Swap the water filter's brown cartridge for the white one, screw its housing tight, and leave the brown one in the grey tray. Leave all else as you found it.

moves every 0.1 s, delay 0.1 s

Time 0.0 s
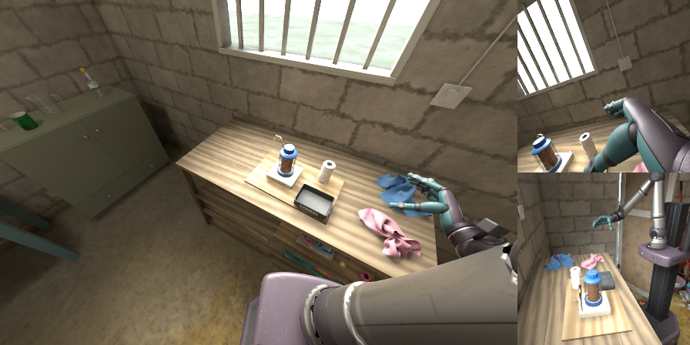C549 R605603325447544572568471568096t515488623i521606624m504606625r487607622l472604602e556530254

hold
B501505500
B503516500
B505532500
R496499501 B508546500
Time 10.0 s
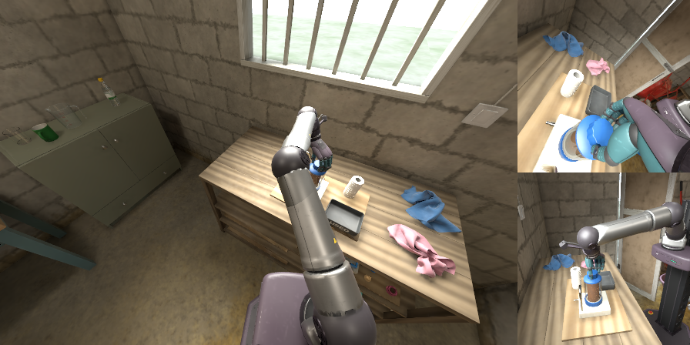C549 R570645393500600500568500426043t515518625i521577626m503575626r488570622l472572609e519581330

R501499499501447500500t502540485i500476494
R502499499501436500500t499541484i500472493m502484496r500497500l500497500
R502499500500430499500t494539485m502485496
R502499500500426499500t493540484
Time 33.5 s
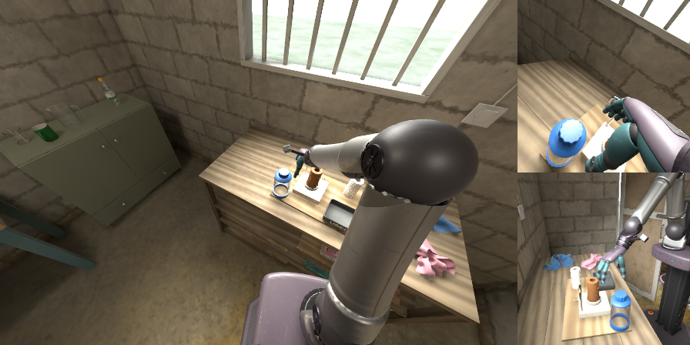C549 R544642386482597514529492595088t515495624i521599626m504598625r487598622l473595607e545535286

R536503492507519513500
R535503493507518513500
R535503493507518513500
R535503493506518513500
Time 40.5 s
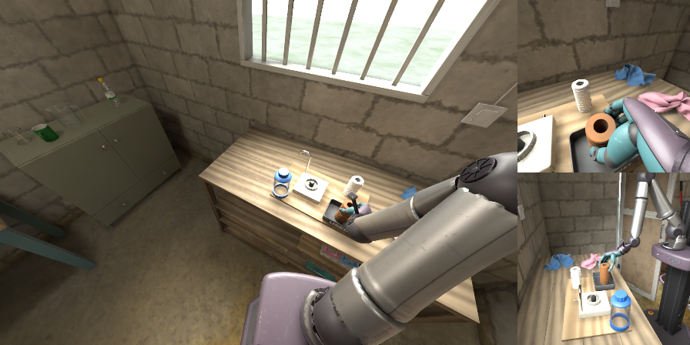C549 R597668347486579560597497525049t516514624i522578625m504579626r487572621l473574609e582545284

hold
Rt499529493m500488497r501499500
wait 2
R499501499500499500500t499515498i499491499m500494499r500499500
R499501499500498500500t500499500i500499500m501500500r499500500
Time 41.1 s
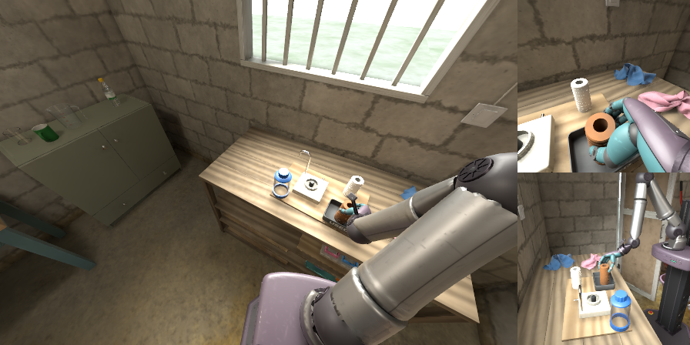C549 R598669348487579560597497525049t517515624i522579626m504579626r488572621l473574609e583546285

Rt500498500i500502500m500502500r500502500l500502500
R499499499t500496500i500504500m500504500r500505500l500505500
R499487499t499490500i500510500m500510500r500515500l500513500
R500472499t498481499i500518499m500518499r500520502l500520497
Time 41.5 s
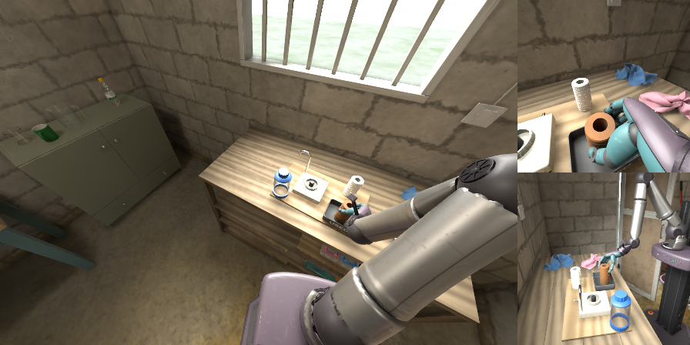C549 R598669347486579560596497527055t518511624i522581626m504582626r488574621l473576609e584546285

R502457500t498486500i499514500m500514500r500520500
R506450504
R518458515501500501500
R531473527502500502500t500501500r500502500l500502500
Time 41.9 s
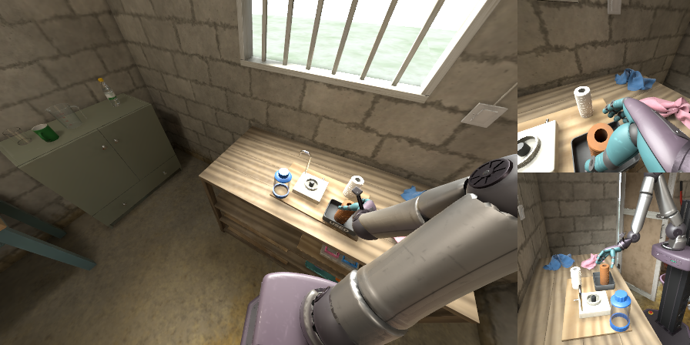C549 R598658348486579560596497527089t515494624i521598626m504598626r487597622l472596606e574538276

R541491536503501503500
R546502540503501502500l500502499
R545507538503501502500
R542507535
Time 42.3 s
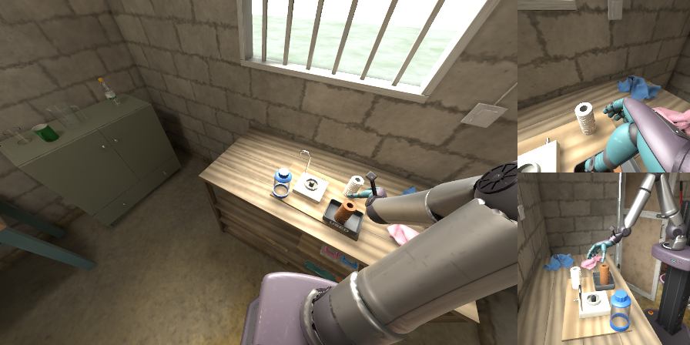C549 R608651357484577561596499526088t515496624i521598626m504599626r487599622l473596606e576539275

R534506529502501501500
R526504522502501501500
R516502513
hold
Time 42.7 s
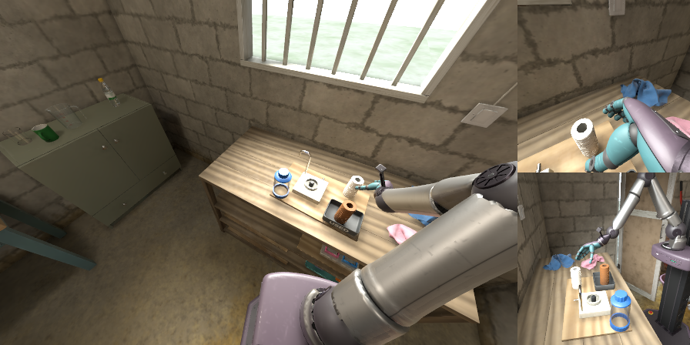C549 R622654369483575563597500526088t515496624i521598626m504599626r487599622l473596606e584545280

R502500501
hold
hold
hold
R497509508t500505500i500496500m500496500r500495500l500498501
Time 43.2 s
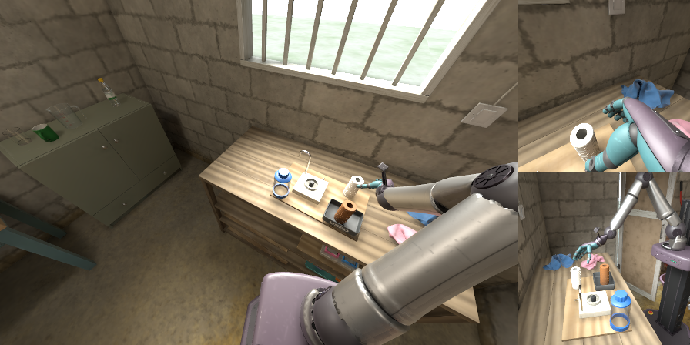C549 R624654371483575564597500525088t515496624i521598626m504599626r487599622l473596606e586546281

R495519517
R493529525t500504500i500497500r500495500
R492532527i500501500m500501500
R492530526t500508500i500497500m500498499
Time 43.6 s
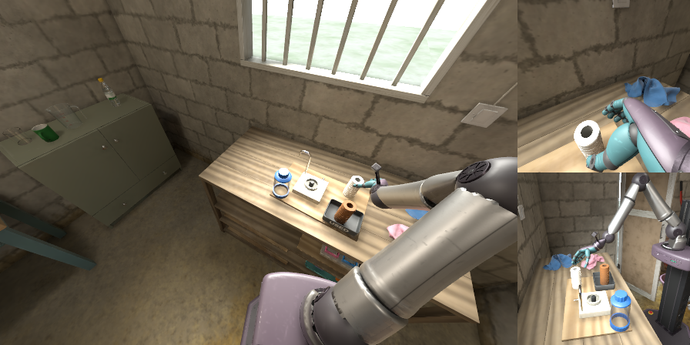C549 R623661377483575564597500525079t516501624i521594626m504595626r487593622l473595607e588550287

R493526522t499501500i500498500
R495517514t500508500i500497500
Rt500497500i500500499
hold
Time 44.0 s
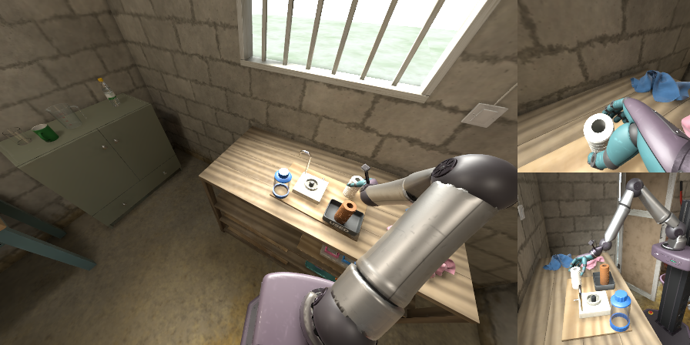C549 R621669383483575564597500525073t515505625i521592626m504593625r487593622l473595607e590557296

hold
hold
Rt500499500
R500499500500499500500t500511500i500486501m500488501r500488500l500489502
R500499500500498500500
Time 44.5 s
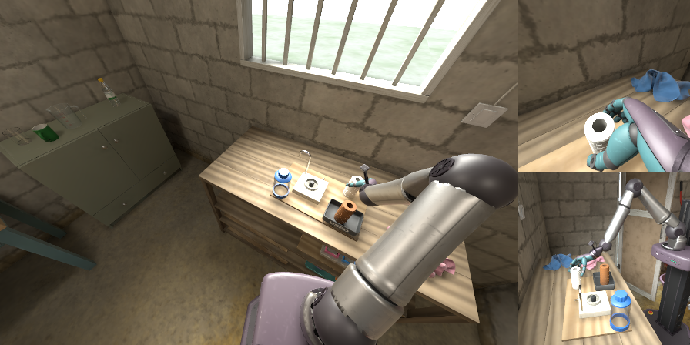C549 R620669384483575564597500525076t515502625i521593625m504593625r487593622l473595607e590558297

Rt500510500i500488500m500488500r500488500l500487501
Rt500509500i500488500m500488500r500488500l500488500
Rt500499500i500499500m500498500r500494500l500495500
Rt500510499i500495499m500500499
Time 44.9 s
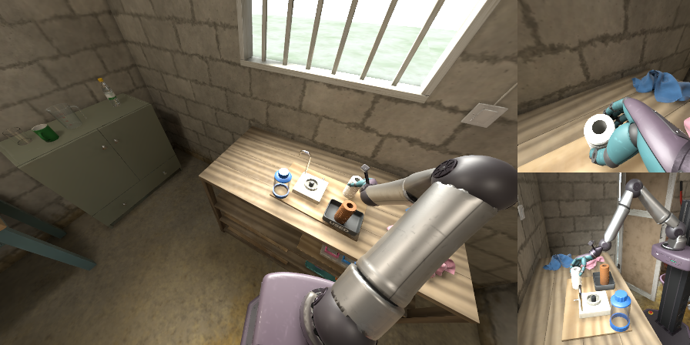C549 R621669384482575564596500527052t515511625i521578626m504577626r487575622l473576609e590558296

Rt501523496i500491498m500499498
Rt502529494i500486497m500495498
R500491499t502526495m500493499
R500476499t502527494i499480496m500488498r500496500l500496500
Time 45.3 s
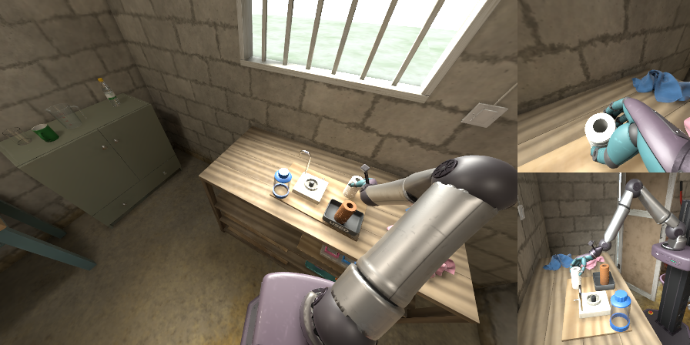C549 R621669384482575564596500527050t515515624i521580625m504580625r487575622l473577609e590558296

R498460499
R495448499500499500500t503528494
R484448501500497500500i499481497r500496499
R467457504500494500500
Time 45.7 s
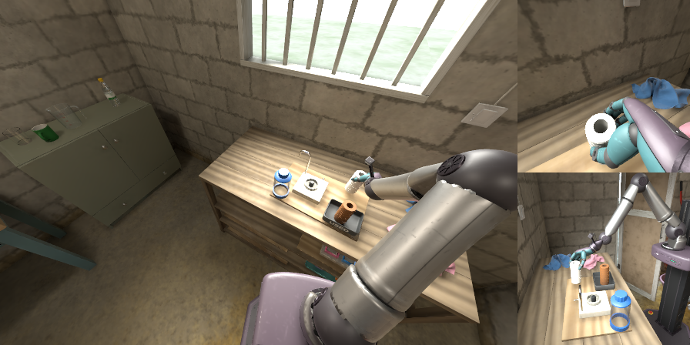C549 R620659384482575564596500527049t516514624i521578625m504579625r487573622l473573609e585551292

R450472507500491500500
R439485510500488500500
R433494511500487500500t500529493m501491498
R431498511500487500500
